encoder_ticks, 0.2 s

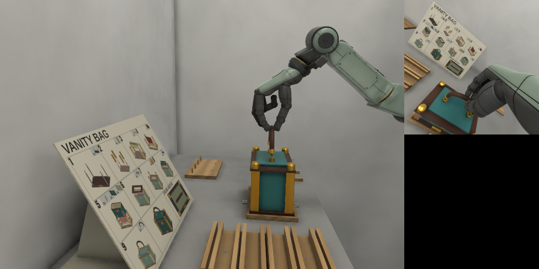R joints -14 9 120 -10 -93 11, 586 110 238, 1 -2 -100, 100 -1 1, 7, tips 20 41 149, 31 67 149, 9 67 150, -14 51 68. Torso joints 784. Base. Camera 616 1001 373, 18 -97 -18, -98 -18 -1
1886,2154,3408,1936,995,2168,7,20,41,149,31,67,149,9,67,150,-14,51,68,784,0,0,2048

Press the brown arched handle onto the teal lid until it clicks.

1891,2155,3406,1940,994,2172,0,21,59,142,29,58,146,8,56,145,-14,51,68,784,0,0,2048
